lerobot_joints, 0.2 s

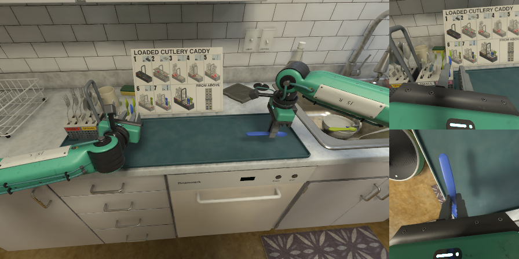R joints 90 54 -87 101 -90 93 -35, 594 -303 1015, 0 -1 -100, 99 -14 0, 10. L joints 71 50 -86 126 -6 -75 -105, 648 190 1072, 99 -1 -16, -5 -97 -23, 19. Torso joints 647. Base. Head -3 41. Camera 139 -5 1445, 75 -4 -66, -6 -100 0
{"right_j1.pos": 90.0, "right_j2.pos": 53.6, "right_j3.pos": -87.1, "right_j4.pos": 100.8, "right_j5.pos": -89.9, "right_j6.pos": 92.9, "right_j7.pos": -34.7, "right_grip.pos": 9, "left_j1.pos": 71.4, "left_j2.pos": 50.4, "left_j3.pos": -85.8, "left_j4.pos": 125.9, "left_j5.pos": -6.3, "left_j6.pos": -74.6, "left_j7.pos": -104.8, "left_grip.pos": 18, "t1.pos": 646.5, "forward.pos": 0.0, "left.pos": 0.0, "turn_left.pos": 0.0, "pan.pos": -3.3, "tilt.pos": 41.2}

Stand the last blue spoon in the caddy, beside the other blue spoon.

{"right_j1.pos": 92.1, "right_j2.pos": 46.3, "right_j3.pos": -85.7, "right_j4.pos": 99.2, "right_j5.pos": -88.0, "right_j6.pos": 95.6, "right_j7.pos": -23.5, "right_grip.pos": 5, "left_j1.pos": 73.0, "left_j2.pos": 50.9, "left_j3.pos": -89.8, "left_j4.pos": 127.5, "left_j5.pos": -12.4, "left_j6.pos": -72.9, "left_j7.pos": -112.9, "left_grip.pos": 19, "t1.pos": 646.5, "forward.pos": 0.1, "left.pos": 0.0, "turn_left.pos": 0.0, "pan.pos": -3.2, "tilt.pos": 41.2}
